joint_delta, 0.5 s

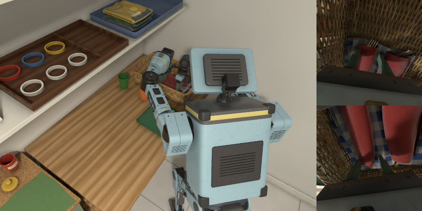R joints 121 -4 -80 59 91 -96 15, 556 76 851, -12 9 -99, 73 -66 -15, 51. L joints 129 16 -97 53 96 -97 86, 651 175 851, -10 10 -99, 74 -65 -14, 51. Torso joints 299. Base. Camera -480 488 1867, 65 -17 -74, -18 -98 7

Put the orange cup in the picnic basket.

R518499497504489488505504 L509508514513499512506504 B500500500
